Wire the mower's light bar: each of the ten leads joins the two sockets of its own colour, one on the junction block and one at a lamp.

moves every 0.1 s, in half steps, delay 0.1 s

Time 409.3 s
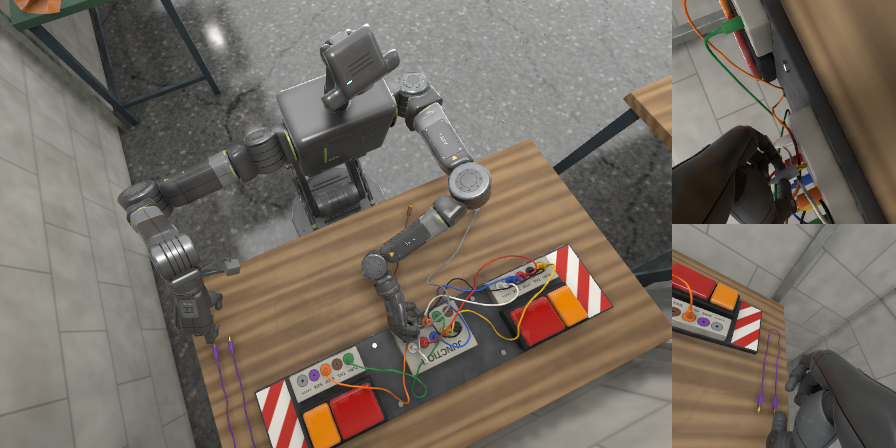C572 R423687257500600500501500400015t517526607i517568608m506543574r490540566l478539559e372678326 L549721250588532465538499593000t517464605i518442607m507454562r490457556l478458551e575675333

L501494504
L502488502
L502482502t504477487i506524480
L501478504t503481490i505521483m500500499r500499499l500499499e498484502
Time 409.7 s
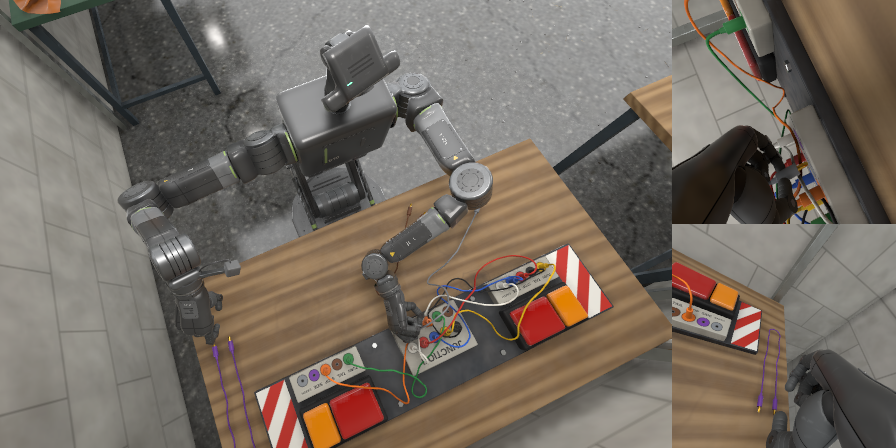C572 R423687257500600500501500400015t517526607i517568608m506543574r490540566l478539559e372678326 L549720249588533465538498593000t518464605i519442607m507454562r490457556l478458551e576674333

L501478504t502485494i504518487m500500498r500499498e498484502
L502480502t502489497i503514490e498488502
Lt502490497i503513490m500501500r499500500e496494499
Lt502489496m500500501
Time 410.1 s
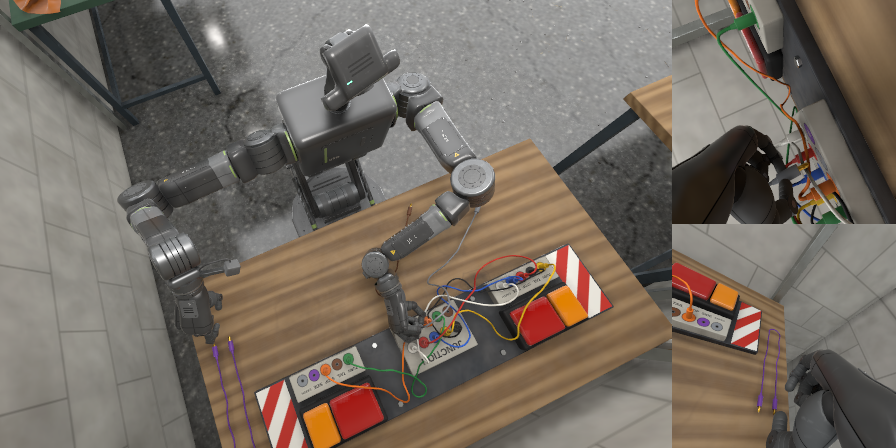C572 R423687257500600500501500400015t517526607i517568608m506543574r490540566l478539559e372678327 L549716250588533465538498593001t518465607i519442607m507455561r490456554l478457550e576671333

hold
L500496502
Lt501488494i503513491m500500501r500500501l501501501
hold
